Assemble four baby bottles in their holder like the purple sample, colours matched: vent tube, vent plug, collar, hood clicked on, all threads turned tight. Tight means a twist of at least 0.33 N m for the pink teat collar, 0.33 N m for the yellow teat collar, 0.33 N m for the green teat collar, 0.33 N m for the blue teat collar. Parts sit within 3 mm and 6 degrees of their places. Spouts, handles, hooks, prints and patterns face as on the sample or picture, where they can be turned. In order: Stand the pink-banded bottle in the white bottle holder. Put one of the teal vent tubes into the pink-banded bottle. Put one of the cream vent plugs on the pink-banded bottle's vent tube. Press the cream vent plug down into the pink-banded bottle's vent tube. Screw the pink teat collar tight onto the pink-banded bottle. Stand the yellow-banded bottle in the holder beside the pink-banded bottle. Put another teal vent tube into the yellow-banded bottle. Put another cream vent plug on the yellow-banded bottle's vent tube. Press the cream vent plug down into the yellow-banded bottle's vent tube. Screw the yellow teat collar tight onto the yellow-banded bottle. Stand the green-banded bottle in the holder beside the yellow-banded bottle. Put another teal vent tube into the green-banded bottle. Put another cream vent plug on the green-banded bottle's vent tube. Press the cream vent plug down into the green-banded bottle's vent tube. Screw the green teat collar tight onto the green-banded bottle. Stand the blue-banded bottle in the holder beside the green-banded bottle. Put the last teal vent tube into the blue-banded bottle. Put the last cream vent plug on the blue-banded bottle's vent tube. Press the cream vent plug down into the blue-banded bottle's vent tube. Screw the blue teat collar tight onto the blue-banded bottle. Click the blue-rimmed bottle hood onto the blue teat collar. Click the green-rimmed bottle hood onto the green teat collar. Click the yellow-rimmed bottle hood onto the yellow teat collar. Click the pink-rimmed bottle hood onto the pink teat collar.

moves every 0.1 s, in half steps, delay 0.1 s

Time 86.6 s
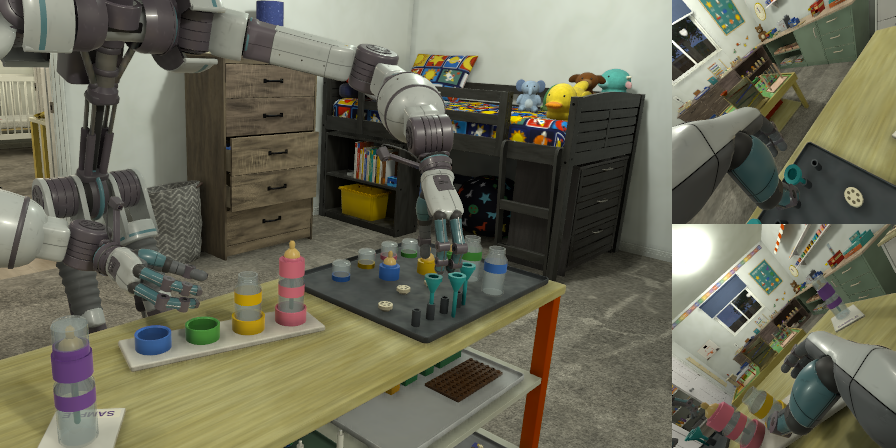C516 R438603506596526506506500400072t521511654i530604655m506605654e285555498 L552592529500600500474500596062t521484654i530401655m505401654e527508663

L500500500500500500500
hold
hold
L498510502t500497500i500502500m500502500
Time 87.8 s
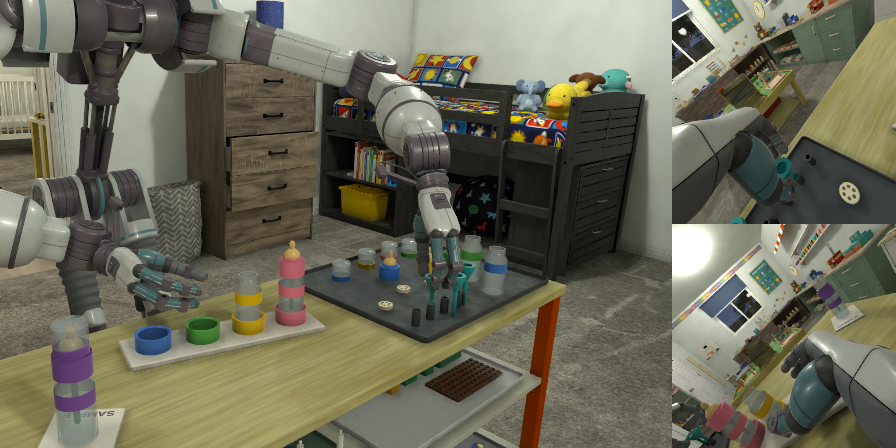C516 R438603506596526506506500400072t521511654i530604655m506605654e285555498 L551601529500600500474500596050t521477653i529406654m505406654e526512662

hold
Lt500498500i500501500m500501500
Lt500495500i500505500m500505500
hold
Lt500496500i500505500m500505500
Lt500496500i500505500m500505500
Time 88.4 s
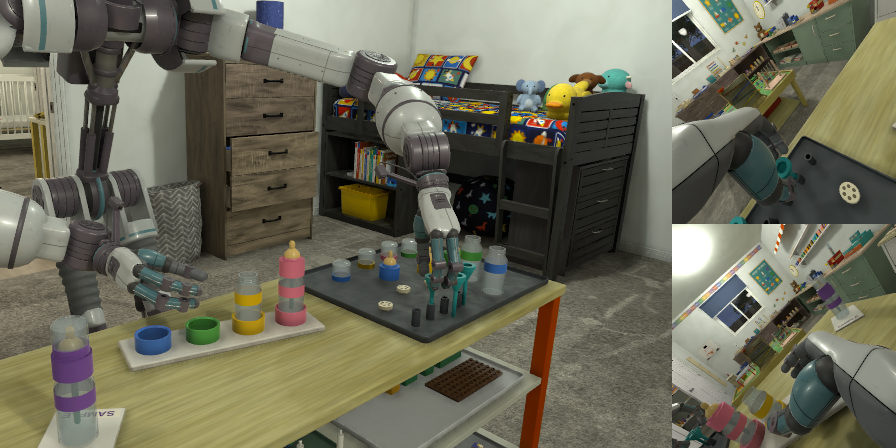C516 R438603506596526506506500400072t521511654i530604655m506605654e285555498 L552601529500600500474500596045t521474653i529410654m505409654e526512662

Lm500505500
Lt500496500i500505500m500505500
Lt500496500i500505500m500505500
Lt500496500m500505500
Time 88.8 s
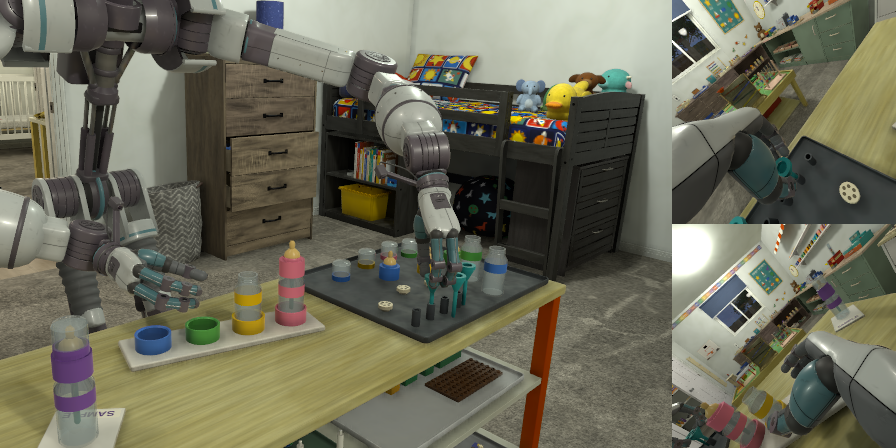C516 R438603506596526506506500400072t521511654i530604655m506605654e285555498 L552601529500600500474500596035t521471653i529415654m505415654e526512662

Lt500496500i500505500m500505500
Lt500501500i500505500m501500500
Lt500499500i501500500m501500500
Lt501490498i500504499m500503499
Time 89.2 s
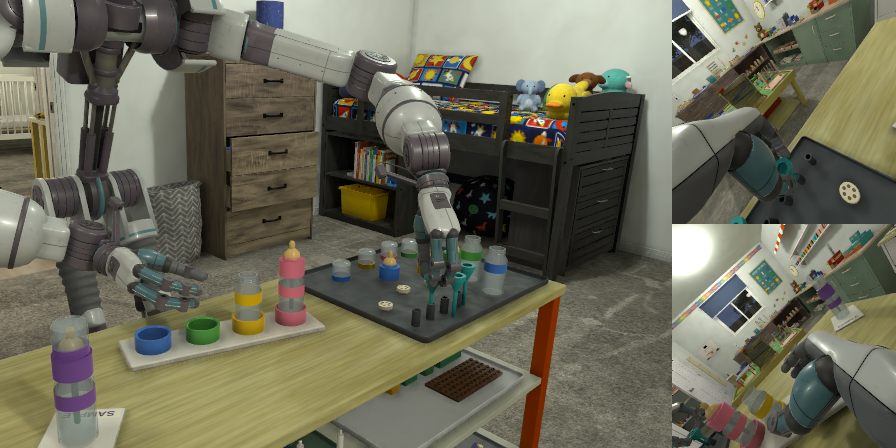C516 R438603506596526506506500400072t521511654i530604655m506605654e285555498 L552601529500600500474500596029t521469654i529420655m506419655e526512662

Lt502480495i500509497m500506498
L500498500t501482496e502492498
L500484500i500511497m500507498
L500466498
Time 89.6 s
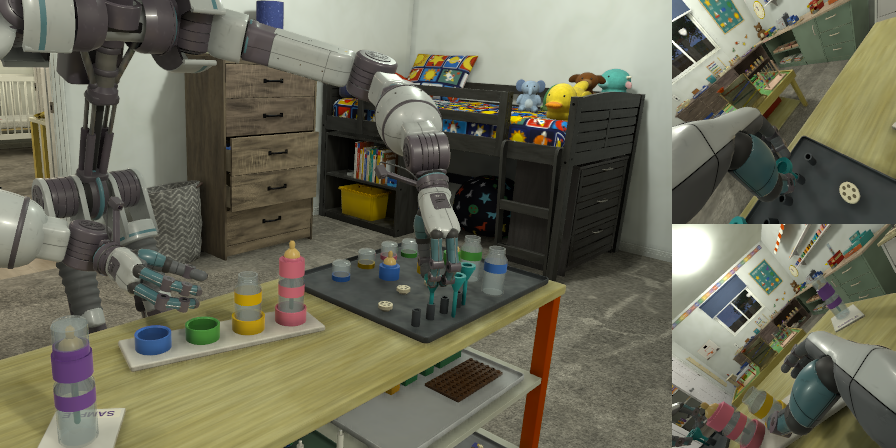C516 R438604506596526506506500400072t521511654i530604655m506605654e285555498 L552600529500600500474500596026t522466653i530420655m506419654e527511662

L498440498
L492420497
L469414489t501483496e505462507
L442420479500502500500t500484496e506464499
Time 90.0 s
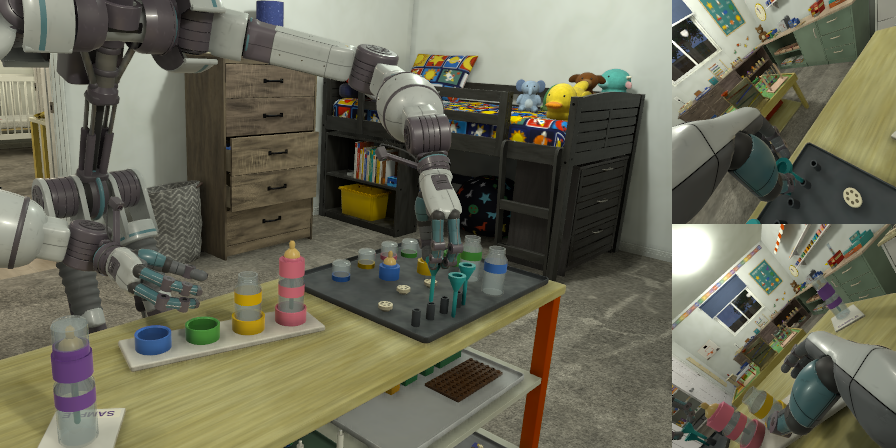C516 R438603506596526506506500400072t521511654i530604655m506605654e285555498 L551589529500600500474500596025t522466653i530421654m505419655e527507664

L421432470500504500500t501483496m501507498e505472491
L407450470t501481495i499512496m501508497e503484482
L404456466502504502500t501479494i499513496m501509497e501488476
L402462465t501478493i499514495e503490468
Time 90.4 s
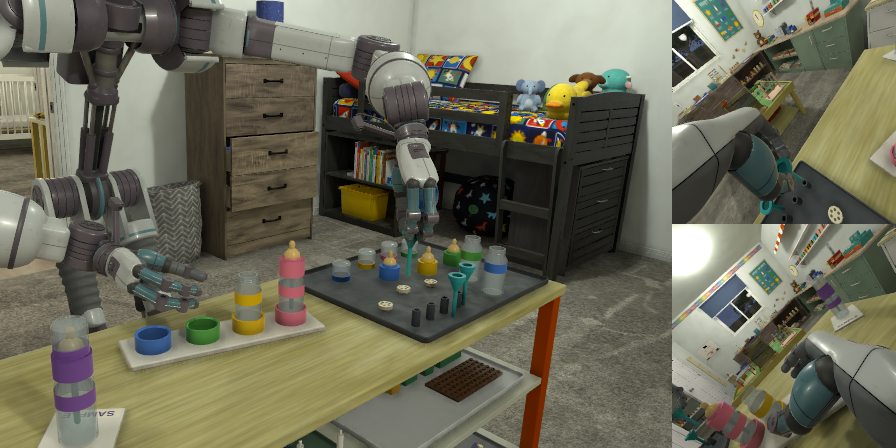C516 R438603506596526506506500400072t521511654i530604655m506605654e285554498 L533573523501600500475500597025t522466653i530421654m505419655e528500661

L398472465500504502500m501509496e502496462
L396472465500504500500t501480494i499512496e500498460
L396474465500504500500t501478493i499513496e499498453
L393484468e497502449
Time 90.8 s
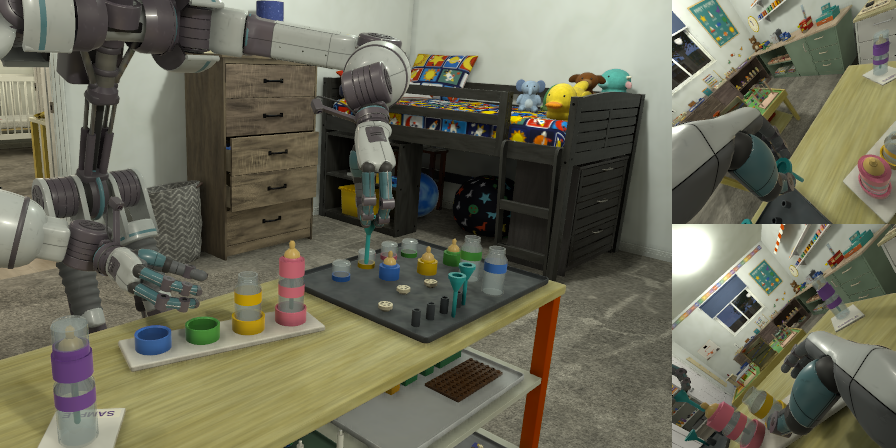C516 R438603506596526506506500400072t521511654i530604655m506605654e285555498 L514567516500600500478500598024t522465653i530422654m506420654e529500655

L393488470500504500500e496504447
L393488472e494504445
L392496480500504502500e492510446
L391502488e491514448
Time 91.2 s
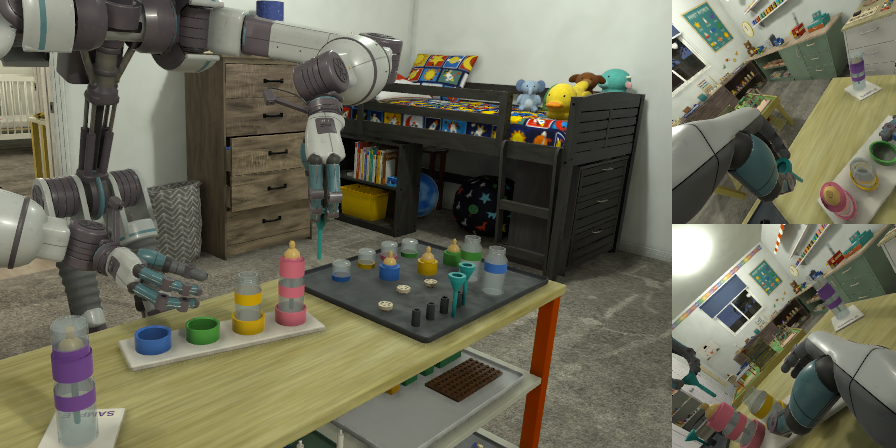C516 R438603506596526506506500400072t521511654i530604655m506605654e285555498 L489564510500600500480500598024t522465653i530421654m506420654e527501641

L396512495500504500500e489518452
L403518500e488522456
L427516503e489518466
L451516505
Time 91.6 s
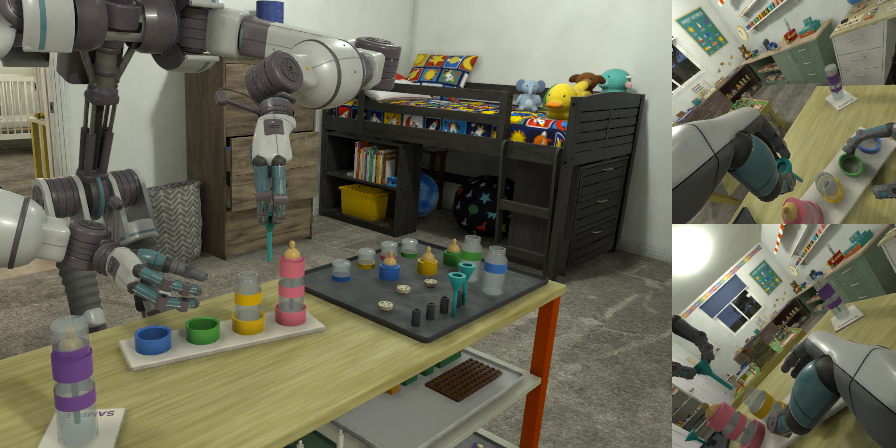C516 R438603506596526506506500400072t521511654i530604655m506605654e285555498 L470566508500600500482500598024t522465653i530421654m506420654e526504633

L475506502
Lt500484496i499509497m501507498
Lt500485497
Lt500485496
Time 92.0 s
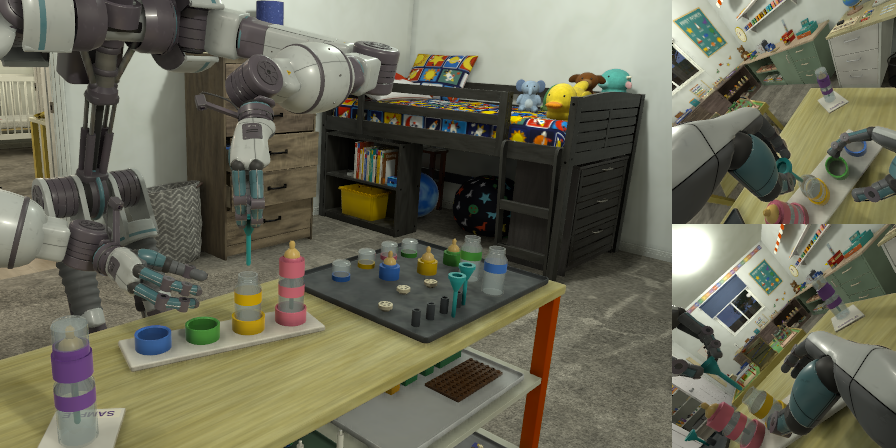C516 R438603506596526506506500400072t521511654i530604655m506605654e285555498 L463568509500600500482500598025t522465653i530421654m506419654e525506630

L500502500
L500514500
L500530500
L500550500
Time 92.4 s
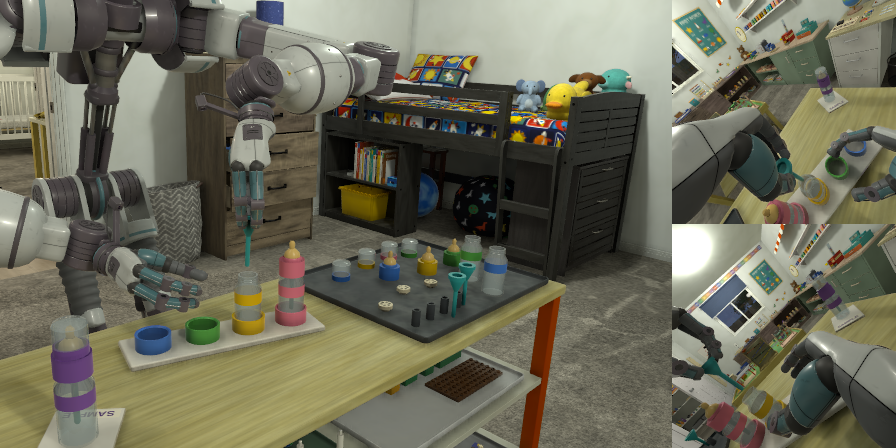C516 R438603506596526506506500400072t521511654i530604655m506605654e285555498 L463569509500600500482500598025t522466653i529421654m506420655e525507631

L500566500e494534501
L500576500e492536501
L500574500
L500558502
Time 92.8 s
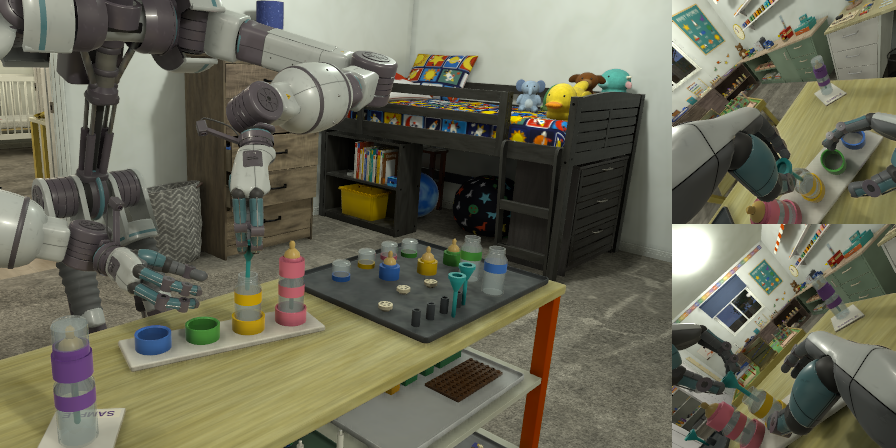C516 R438603506596526506506500400072t521511654i530604655m506605654e285555498 L463584509500600500482500598025t522466653i529421654m506420655e523516631

L498542502
L500528500
L500522500
L500512500
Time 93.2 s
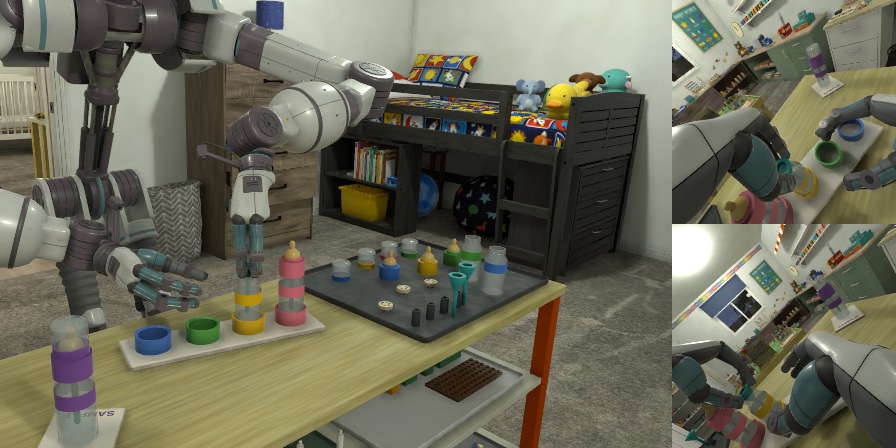C516 R438603506596526506506500400072t521511654i530604655m506605654e285555498 L463593509500600500482500598025t522466653i529421654m506420655e521520631

hold
Lt500482495i500510497m500508497
Lt500479494i500512497m500509497
Lt500484496i500509498m500507498
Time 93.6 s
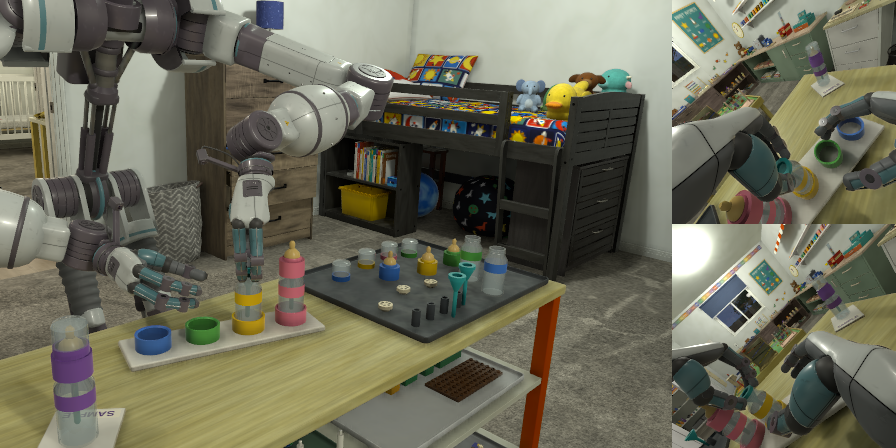C516 R438603506596526506506500400072t521511654i530604655m506605654e285555498 L463593509500600500482500598025t521466653i530421654m506420655e521521631

Lt500495499i500503499m501502499
Lt500501500i499500500m501500500
Li499499500m501499500
L500502500502498500500t500501500i499499500m500499500
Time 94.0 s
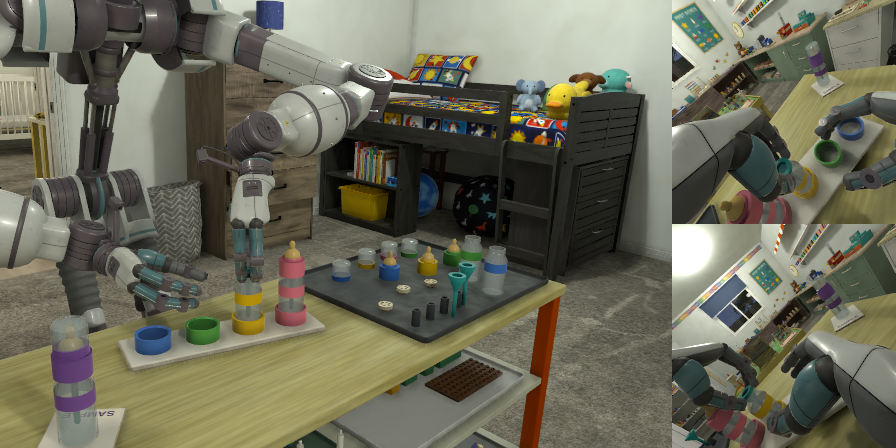C516 R438603506596526506506500400072t521511654i530604655m506605654e285555498 L463593509500600500482500598028t521468653i529420654m506418655e521521631

Li500499500m500499500
L500500500500498500500t500503500i500497500m500497500
L500498502t500507500i500492500m500492500
L500492502t500510500i500487500m500489500
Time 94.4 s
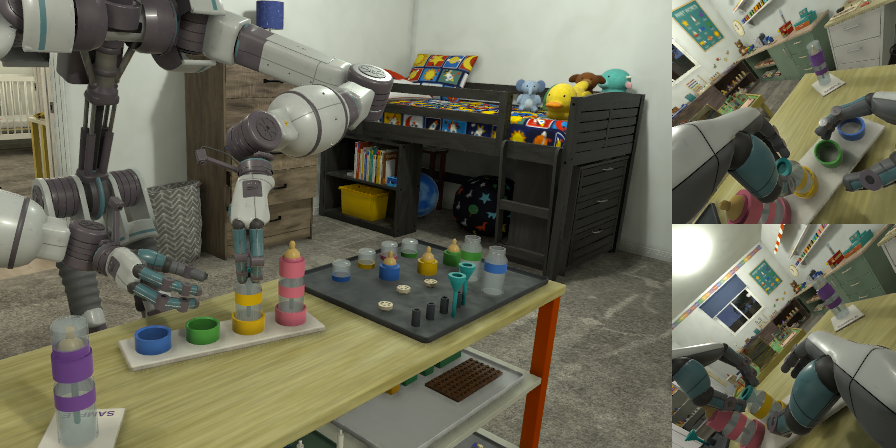C516 R438603506596526506506500400072t521511654i530604655m506605654e285555498 L463593509500600500481500598035t521471653i529416654m506415655e521521631

L500476500t500506500i500491500m500493500e505482497
L504460501t500502500i500496500e508470499
L521440507500498500500e514460514
L544430519e519454535
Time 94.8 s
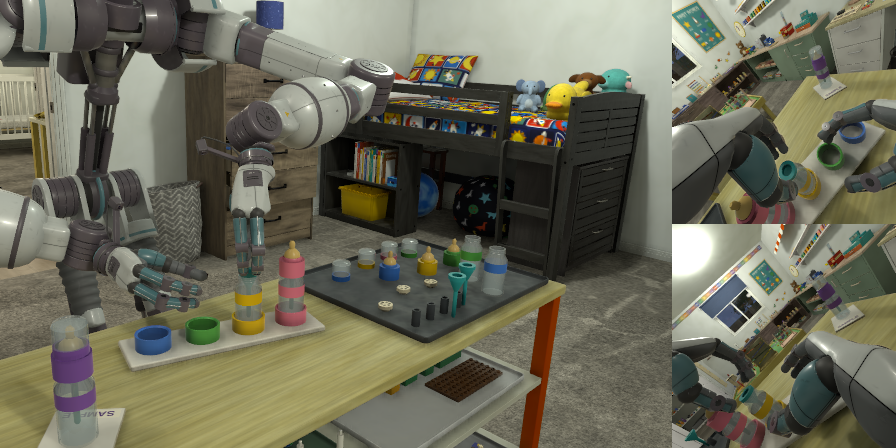C516 R438603506596526506506500400072t521511654i530604655m506605654e285555498 L464586510500600500480500598049t521477653i529407654m506407655e523516632

L570440532500496500500e522454558
L589462543500494500500e521462576
L598486551502494500500e516474583
L597506553502494500500e510484584
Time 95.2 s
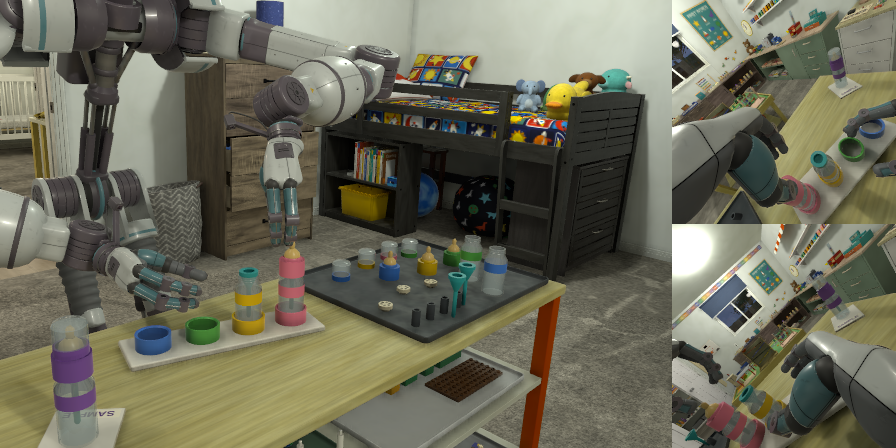C516 R438603506596526506506500400072t521511654i530604655m506605654e285555498 L481577518500600500477500597048t521476653i529408654m506407655e527508647

L595524552500494500500e506492584
L591536554500494500500e503498579
L587544557500494500500e497502574
L585546557500494500500e496502570
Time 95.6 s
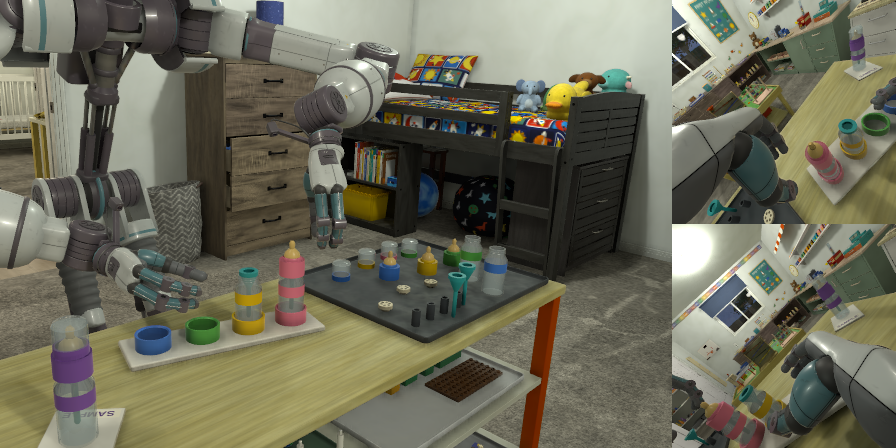C516 R438603506596526506506500400072t521511654i530604655m506605654e285555498 L501583530500600500473500596048t521476653i529408654m506407655e527507664

L582550559500494500500e492504566
L580554560500494500500e491508561
L580548560500492500500e491502559
L578554564500492500500e490502553
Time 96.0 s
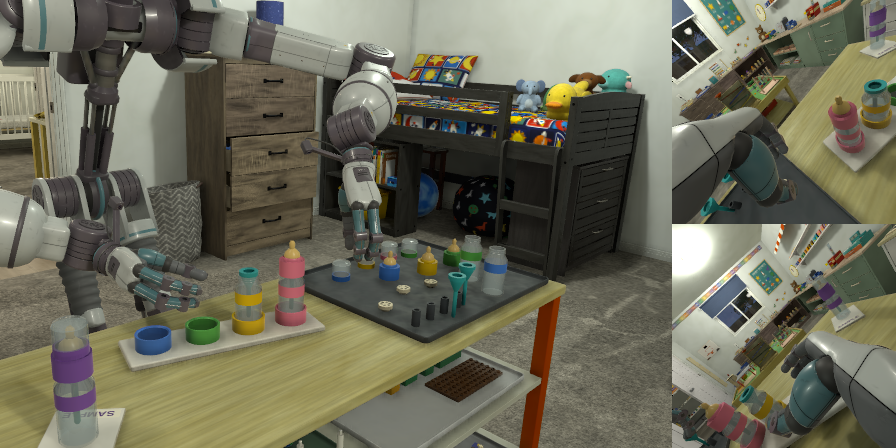C516 R438604506596526506506500400072t521511654i530604655m506605654e285555498 L518594542500600500468500595048t521476653i529408654m506407655e526508677

L578552562500494500500
L576552562500494500500
L574552559
L569546555500496498500
